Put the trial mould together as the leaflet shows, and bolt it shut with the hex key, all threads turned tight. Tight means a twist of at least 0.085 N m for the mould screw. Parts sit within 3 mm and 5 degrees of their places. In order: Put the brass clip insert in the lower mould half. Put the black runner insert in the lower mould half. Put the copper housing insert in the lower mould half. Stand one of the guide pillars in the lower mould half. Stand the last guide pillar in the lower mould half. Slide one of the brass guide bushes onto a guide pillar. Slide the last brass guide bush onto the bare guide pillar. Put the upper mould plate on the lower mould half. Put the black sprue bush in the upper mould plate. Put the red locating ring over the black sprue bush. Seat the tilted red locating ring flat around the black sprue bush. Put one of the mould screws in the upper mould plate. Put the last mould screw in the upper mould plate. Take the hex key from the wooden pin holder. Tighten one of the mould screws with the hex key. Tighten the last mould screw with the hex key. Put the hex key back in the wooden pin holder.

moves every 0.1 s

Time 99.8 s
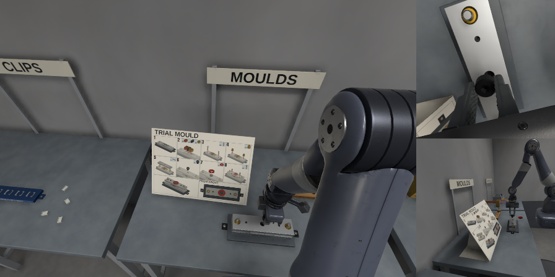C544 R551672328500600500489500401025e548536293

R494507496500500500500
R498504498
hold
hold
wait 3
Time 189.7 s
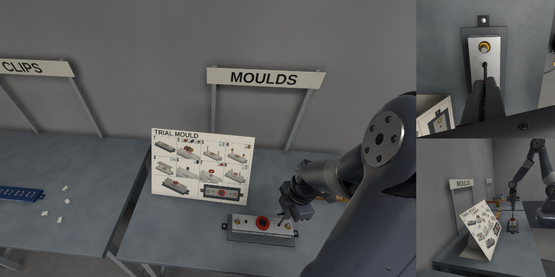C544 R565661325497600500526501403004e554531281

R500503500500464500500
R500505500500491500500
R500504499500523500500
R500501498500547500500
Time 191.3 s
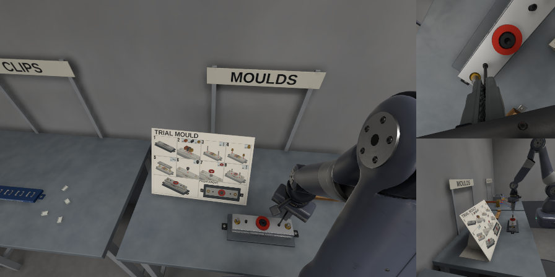C544 R565662325503600503434499575004e552531281

R500501500499560501500
R500501500500559501500
R500501499500559500500
R500501499500559500500
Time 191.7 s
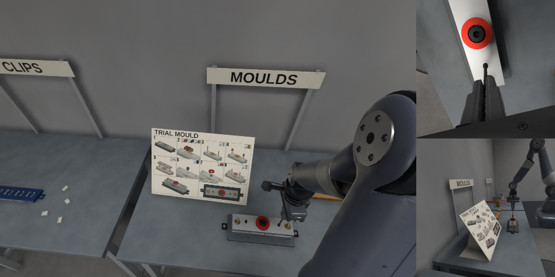C544 R565662325503600500517499599004e552532282

R500501499500559500500
R500501500500559501500
R501501500500559501500
R501501499500559500500
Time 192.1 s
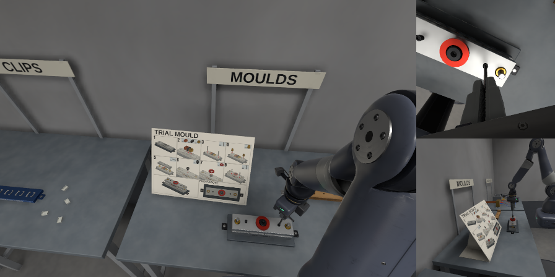C544 R565662326501600498587500550004e553532283

R500501499500559500500
R500501499500555500500
R501501499500534501500
R501501499499513501500
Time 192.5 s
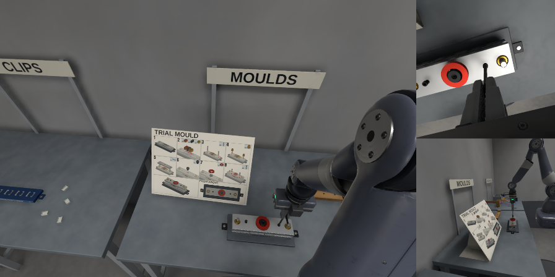C544 R565663325499600498599500489004e553532284

hold
hold
R500498499500500500500
R500495499500496500500
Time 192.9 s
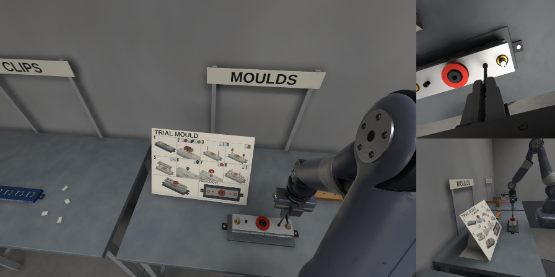C544 R565662325499600498599500488004e553532283

R500495499500475500500
R499498499500453500500
R499499499500442499500
R500499500500441499500
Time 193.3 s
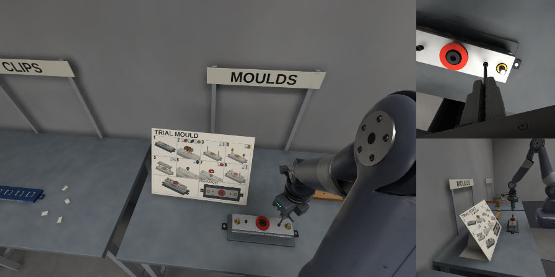C544 R565661325502600498584499554004e552532282

R500499499500442500500
R500500499500441500500
R500500499500440500500
R500500499500440500500
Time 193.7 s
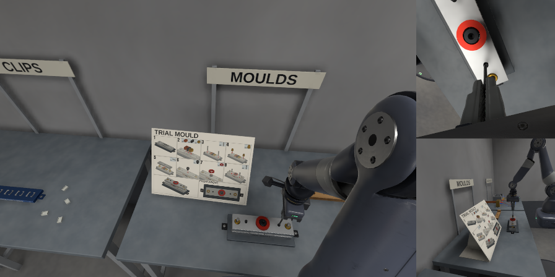C544 R565661325503600500512499599004e552531281

R501500499500441500500
R501500499500441500500
R500499499500440500500
R500499499500441500500
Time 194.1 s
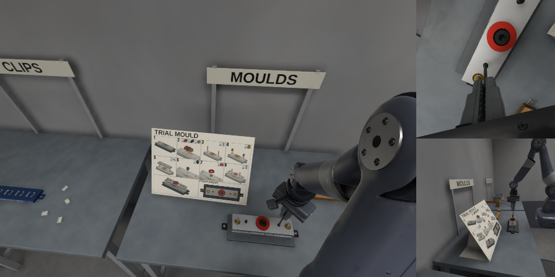C544 R565661325502600503431499572004e552531280

R501500499500441499500
R501500500500441499500
R501499500500441500500
R501499500500440500500
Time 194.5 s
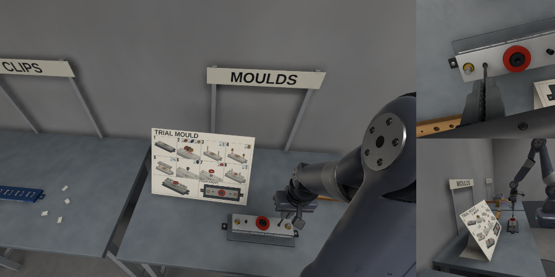C544 R565661325500600504400500493004e552531280

R501500499500441500500
R501500499500441500500
R501500500500441500500
R501500500500440499500
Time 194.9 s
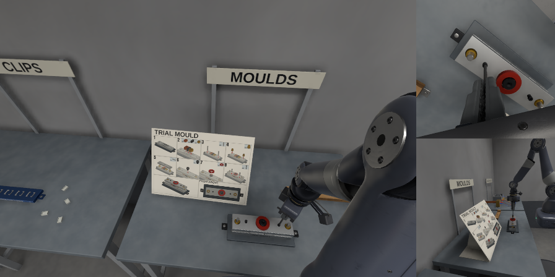C544 R565661325497600502443500418004e553531281

R500500500500441499500
R500499500500441500500
R500499500500441500500
R501500500500445500500
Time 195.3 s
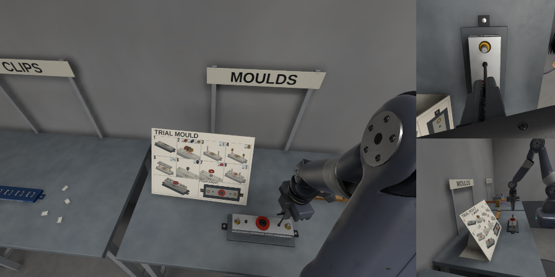C544 R565661325497600500526500404004e554532281

R500503499500466500500
R500505499500491500500
R500504499501521500500
R500502499500545501500
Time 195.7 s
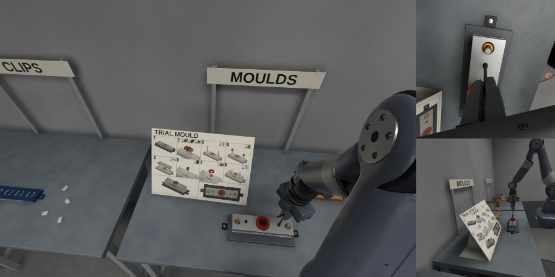C544 R565663325497600500524501403004e554532283

R500501499500556501500
R500501499500558501500
R500501499500558500500
R500501499500558501500
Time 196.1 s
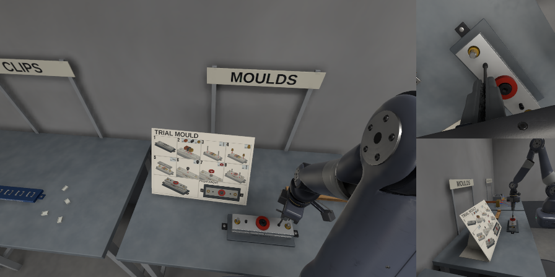C544 R565663325498600503443501418004e554532282

R500501499500558501500
R500501499500558501500
R500501499499558501500
R500501499499558501500
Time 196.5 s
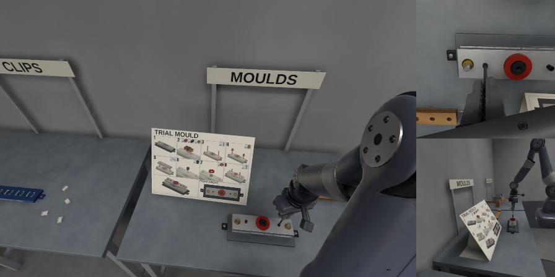C544 R565663325500600504401500489004e553531281

R500501499500559500500
R499501499500559500500
R499501499500558501500
R500501499500557501500
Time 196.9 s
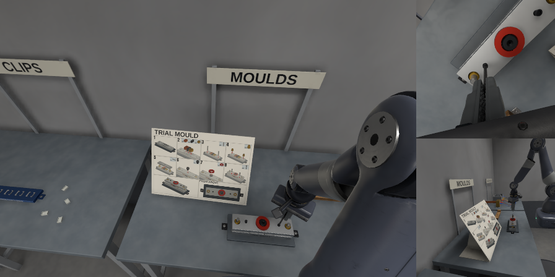C544 R565663325503600504427500568004e552531281

R500501499500558501500
R500501500500559501500
R500501500500558501500
R500501500500558501500
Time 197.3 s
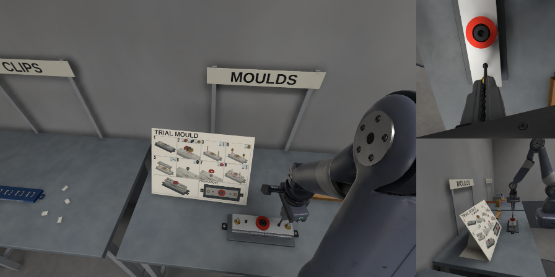C544 R565663325504600501504499600004e552532282

R500501500500558501500
R500501500500557501500
R500501499500558500500
R500501499500558500500
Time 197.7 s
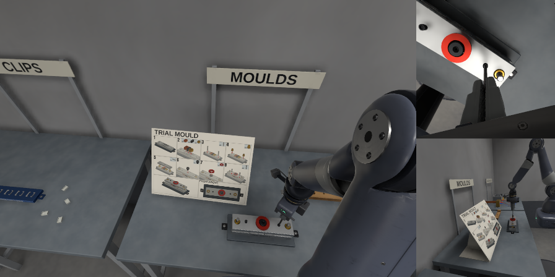C544 R565663325503600498578499563004e552532283

R501501499500558501500
R501501499500554501500
R500501499500535500500
R500501499500513500500
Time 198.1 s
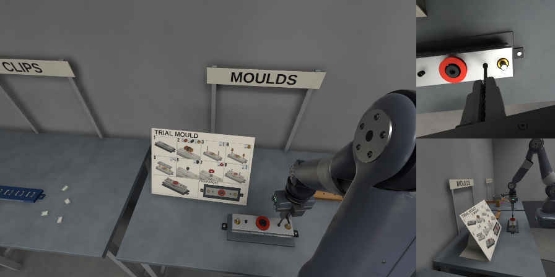C544 R565663325501600498600500506004e553532284

hold
hold
hold
R500496499499500500500
R500492499499498500500
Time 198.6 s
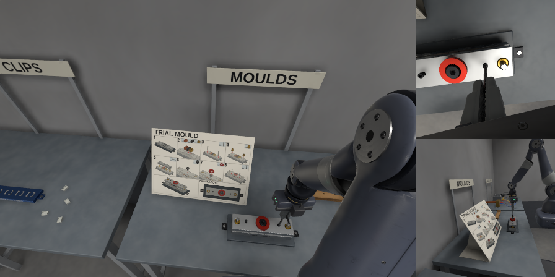C544 R565662325500600498600500505004e553532283

R500490499500485501500
R499491500500469501500
R497490500500455501500
R495489500500446502500
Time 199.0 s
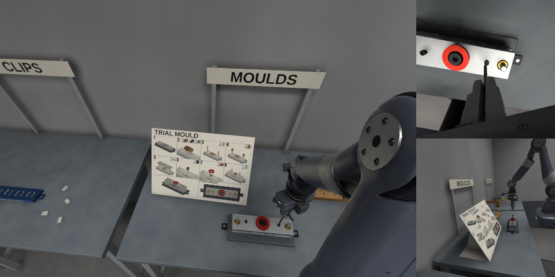C544 R564658325500600497589501545004e552531280

R494490500500443502500
R492491501500443502500
R491492501500442502500
R490494501500442503500
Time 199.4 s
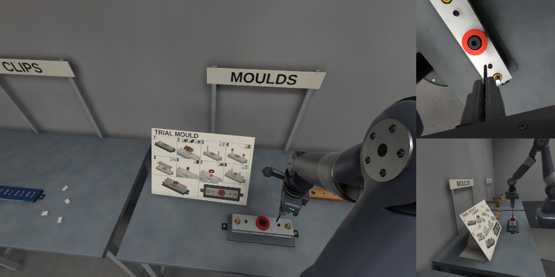C544 R561654326500600497524503597004e550529276

R489495500500442503500
R489495501501442502500
R488496501501442502500
R488497501500443502500
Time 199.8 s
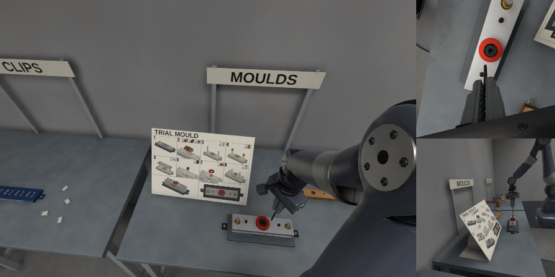C544 R556652326499600498442502581004e548529275

R489497501500442502500
R489497500501442502500
R488498500501443502500
R488499500501442502500
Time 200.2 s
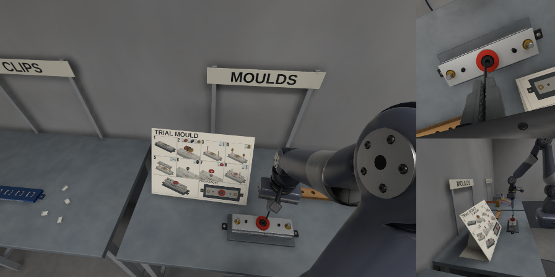C544 R551651327499600498400499509004e546528274

R488499501500442502500
R488499501500442502500
R488499501501442502500
R489500501501442502500
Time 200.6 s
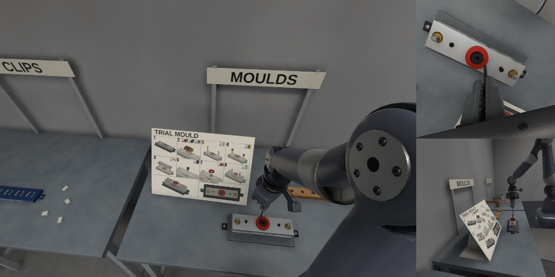C544 R545651327499600497428497430004e545528274

R489501501501441502500
R488501501501442502500
R488501500502442502500
R489502500502443502500
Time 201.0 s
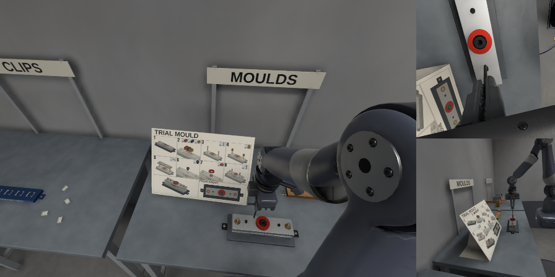C544 R540652328499600498508498400004e543529275

R490503500501444502500
R490504501501447502500
R493504501501460501500
R497503500501474501500
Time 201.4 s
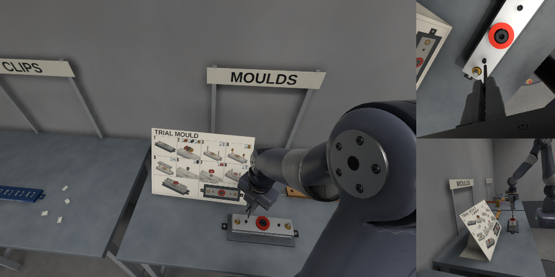C544 R536653329498600498573500432004e541529277

R499502499500485501500
R500501499500492500500
hold
hold
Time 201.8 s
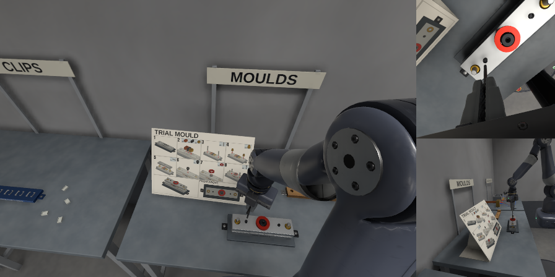C544 R535654329498600498583500444004e541530277

R501500499
hold
hold
R501506500500493500500
R501511500500486500500
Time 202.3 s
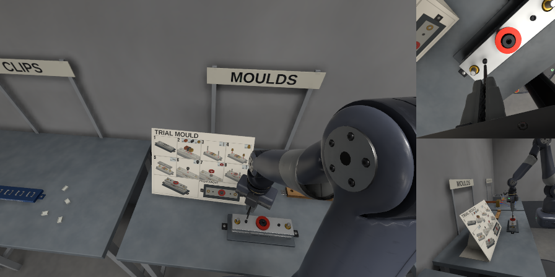C544 R536656329498600497587500450004e541530278

R501511500500486501500
R500508500500490501500
R500505499500493500500
R500503499
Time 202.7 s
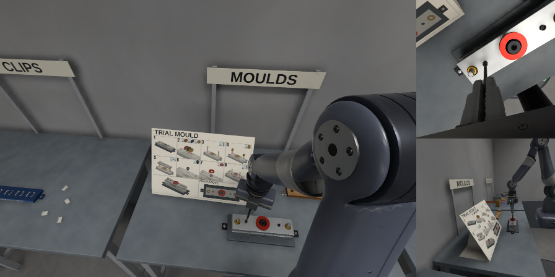C544 R536659329498600497593500463004e541531282

R501501499500498500500
R501500500
hold
hold
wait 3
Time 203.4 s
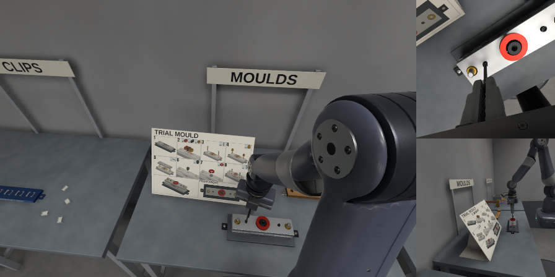C544 R536660329498600497593500464004e541531283

R501501499
R500502499
R500504500
R500505500500504500500
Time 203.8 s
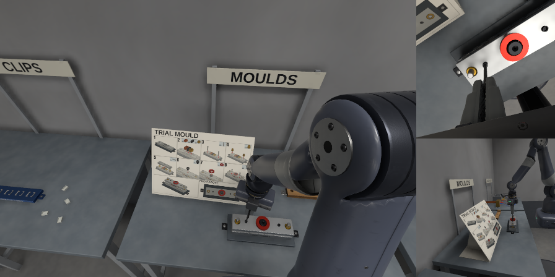C544 R536661329498600497593500463004e541532284

R501503500501524500500
R501501499501546500500
R501500499500557501500
R501500499500558501500
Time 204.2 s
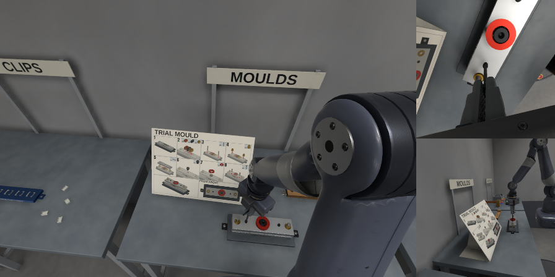C544 R536661329496600499550501413004e541532284

R501500499500558500500
R501500499500559500500
R501500499500558500500
R501500499500557500500
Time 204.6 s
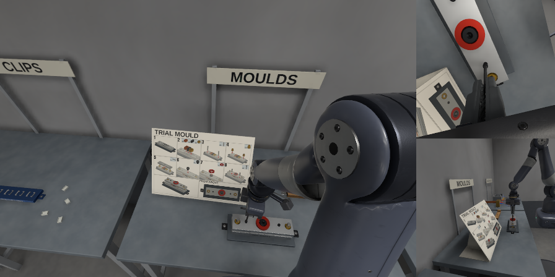C544 R536662328496600503466501406004e541531282

R500500499500558500500
R500500499500559500500
R500500500500559501500
R501500500500559501500
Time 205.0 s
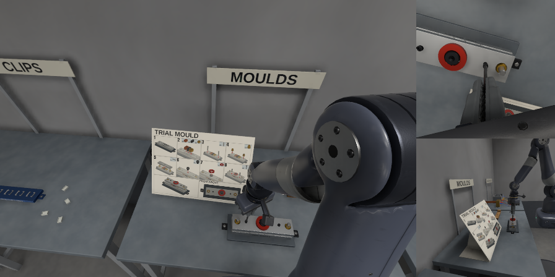C544 R535662328499600504406501465004e541531282

R501500500500558501500
R500500500500559500500
R500500500500558500500
R500500500500558500500
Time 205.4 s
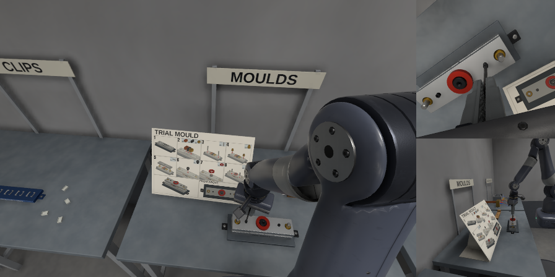C544 R535662328502600503413500549004e540531282

R501500500501558500500
R501500500501558500500
R501500500501558500500
R501500500500559500500
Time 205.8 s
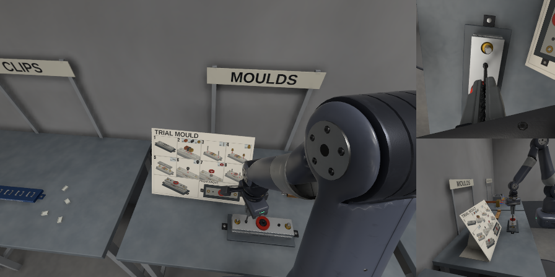C544 R535662328504600501481500598004e539532283

R501500500500558500500
R501500500500558500500
R501500500501558500500
R501500500500559500500
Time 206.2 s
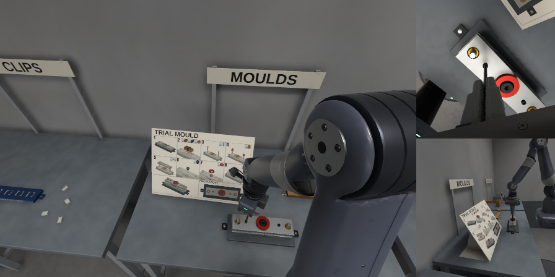C544 R535662329503600498563500578004e539532284

R501500500500559500500
R501500499500554500500
R501500499501533500500
R501500499500512500500
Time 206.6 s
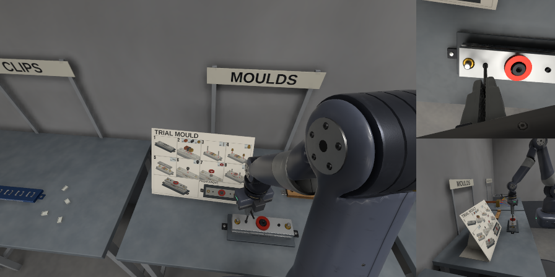C544 R535662329501600497597500526004e540532284

hold
hold
R501497499
R501494499500496500500
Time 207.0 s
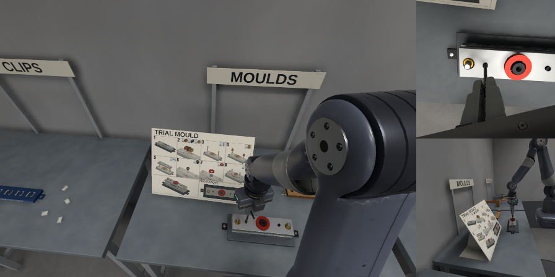C544 R535661329500600497597500526004e540532284

R500495499500475500500
R500498500500453499500
R500499500500444499500
R500499499500442500500
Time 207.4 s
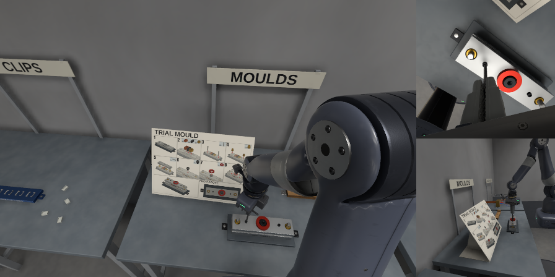C544 R535660329503600498559500581004e539532283

R500500499500441500500
R501500499500440500500
R501499499500441500500
R501499499500441500500
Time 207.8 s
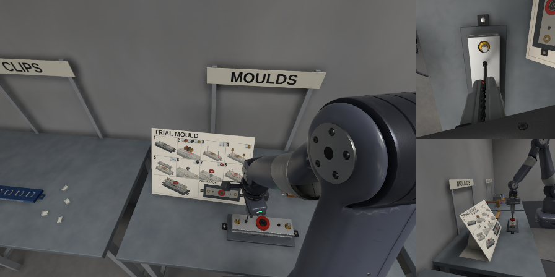C544 R535660329504600502475500597004e539531282

R501500499500441500500
R501500499500441500500
R501499499500442500500
R501499499500441499500
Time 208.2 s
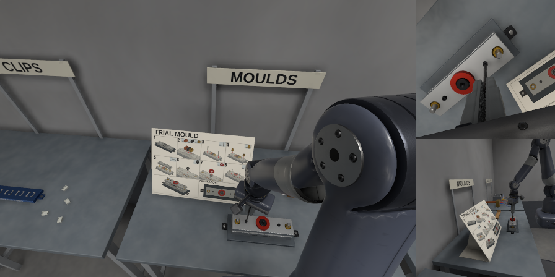C544 R535660328502600504409500542004e540531280

R501500499500441499500
R501500499500441500500
R501500500500441500500
R501499500500441500500
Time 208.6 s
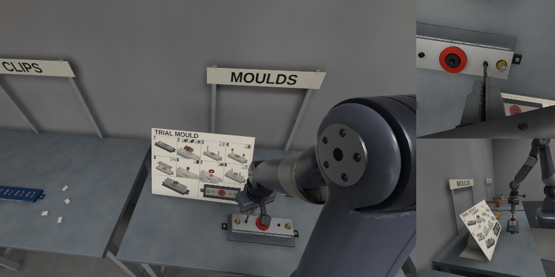C544 R536660328498600505410500457004e541531280

R501499500500441499500
R501500500500440499500
R501500499500441500500
R501500500500441500500
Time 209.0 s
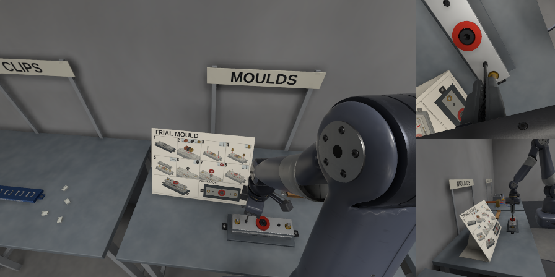C544 R536660328496600502476501403004e541531281

R500499500500441500500
R500499500500441500500
R500500500500441500500
R501501500500444500500
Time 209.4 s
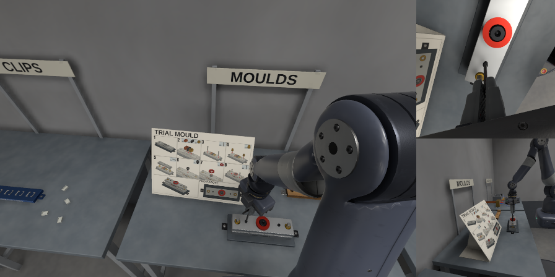C544 R536660329497600498560500420004e541531283

R501503500501465500500
R500504499501492500500
R500503499500522500500
R501501499500546500500
